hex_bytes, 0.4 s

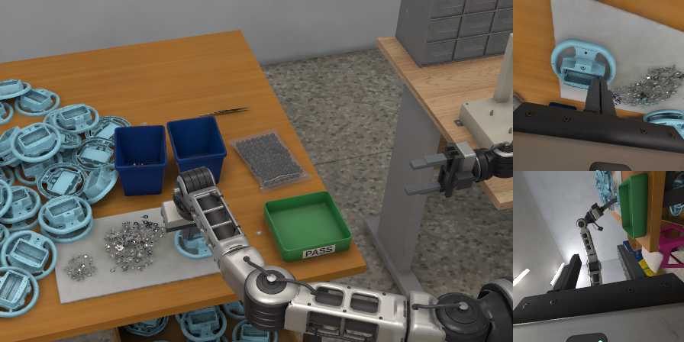R 363 1169 1305, -96 0 -29, 0 100 0, 60. L -99 1261 1223, -12 93 34, -95 0 -32, 1. Camera 1304, 2 66 75, 100 -3 0

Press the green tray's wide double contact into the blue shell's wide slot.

8008008008008008007397E77FD7C77F681A808E2C
